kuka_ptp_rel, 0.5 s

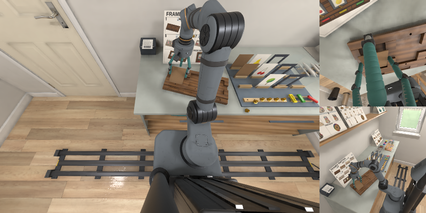R joints 4 -16 16 96 -23 80 -25, 549 58 41, -1 0 -100, 25 -97 0, 105. Torso joints 550. Base. Camera 4 170 565, 46 1 -89, 3 -100 0

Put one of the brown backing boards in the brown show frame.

PTP_REL {A1 0.08, A2 0.03, A3 1.68, A4 2.18, A5 1.68, A6 -4.79, A7 1.60}
GRIP(102.0)
